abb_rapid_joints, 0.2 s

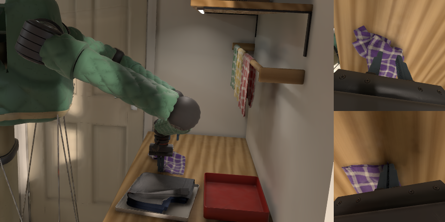R joints 68 17 -109 100 62 -71 18, 580 105 814, 0 0 -100, -96 27 0, 2. L joints 66 55 -93 108 69 -73 -49, 677 291 910, 0 0 -100, 96 -27 0, 33. Torso joints 873. Base. Camera 250 -1641 1529, 19 95 -23, 98 -18 5
T_ROB_R: MoveAbsJ [67.6,16.6,-109.0,100.2,62.1,-70.6,17.8], vmax, fine, tool0;
T_ROB_R: g_MoveTo 2.2;
T_ROB_L: MoveAbsJ [66.1,55.2,-93.3,108.4,68.9,-72.8,-48.9], vmax, fine, tool0;
T_ROB_L: g_MoveTo 32.9;
Set_torso [872.5];
Set_base [0.0,0.0,0.0];

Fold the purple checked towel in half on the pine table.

T_ROB_R: MoveAbsJ [67.4,16.7,-109.0,99.7,62.3,-70.3,17.3], vmax, fine, tool0;
T_ROB_R: g_MoveTo 0.0;
